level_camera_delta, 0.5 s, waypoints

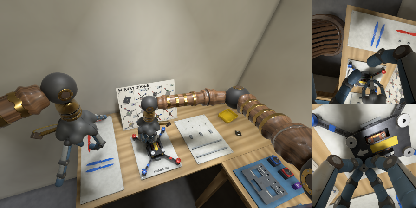R -6 767 526, 0 100 0, -75 0 -67, 15, tips 0 -18 178, 18 -1 178, 1 17 178, -17 1 179. L -241 532 318, 0 100 0, -97 0 23, 24, tips 0 22 163, 145 0 159, 0 -22 163, -146 0 158. Base. Camera 852, 4 68 74, 100 -6 0

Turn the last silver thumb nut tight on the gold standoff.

R500501500500612500485t500506497i489502494m497489494r513496493 L500500500500500500500t500501500i501499499m500501500r500500500 B500500500
